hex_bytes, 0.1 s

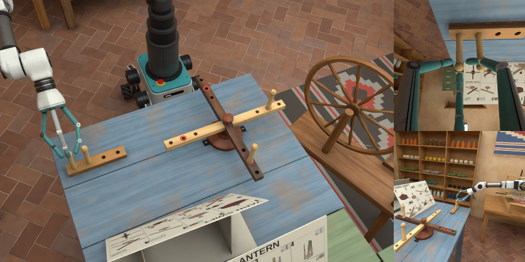R -349 1078 633, 31 64 -71, 92 -39 5, 34, tips 0 -23 200, 20 12 200, -20 12 200. Base. Camera 1187, 4 83 56, 100 -5 0

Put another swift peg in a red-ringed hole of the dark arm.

800800800800800800E318008408007C07DA8008407E6800800800800
